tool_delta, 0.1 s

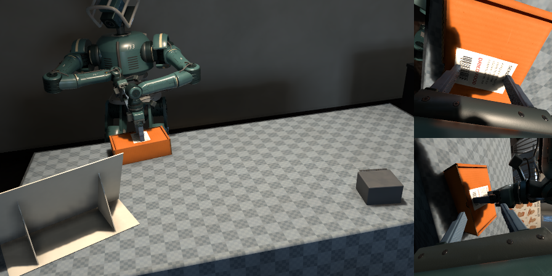R -409 666 1774, 41 54 -73, 18 -83 -52, 70. L -356 761 1640, 0 100 -1, 34 -1 -94, 89. Base. Camera 853, -3 44 90, 100 6 0

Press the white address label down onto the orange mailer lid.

R500500501 L501493504501500500506
